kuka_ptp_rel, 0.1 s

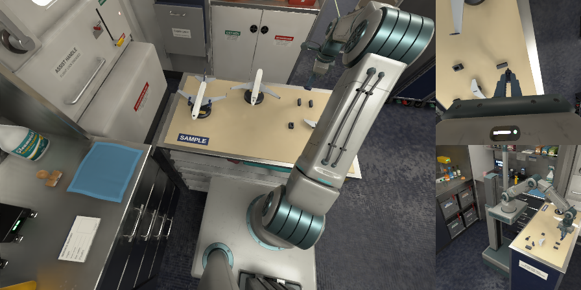R joints 16 45 6 75 -5 60 94, 663 -130 121, 0 0 -100, 98 -22 0, 9. Torso joints 578. Base. Camera -14 161 689, 45 9 -89, 19 -98 0

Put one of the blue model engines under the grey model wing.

PTP_REL {A1 -0.21, A2 -0.23, A3 1.66, A4 0.31, A5 -1.30, A6 0.17, A7 -5.64}
GRIP(6.4)
